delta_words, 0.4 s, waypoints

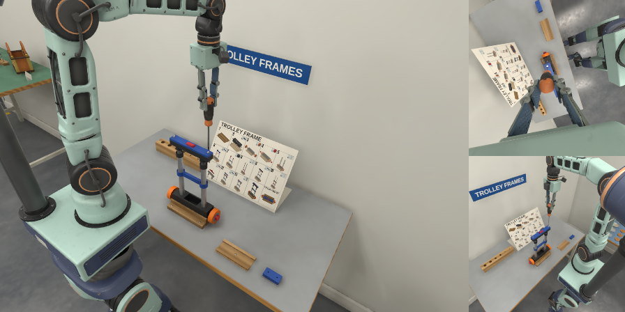R -59 415 845, 0 100 0, -65 0 -76, 31. Base. Camera 974, 3 60 80, 100 -6 0

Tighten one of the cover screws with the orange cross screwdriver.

R left 2 near 2 ccw 54 close 9 B500500500
